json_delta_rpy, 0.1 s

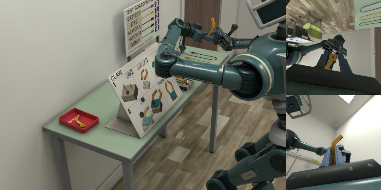R 395 -107 326, -3 79 62, 80 -35 49, 12. L 419 -91 292, -28 -85 -44, 92 -37 14, 35. Base. Camera -501 1431 999, 57 -65 -50, -76 -65 -3

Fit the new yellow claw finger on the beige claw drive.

{"right": {"grip": 0.00}, "left": {"grip": 0.34}}
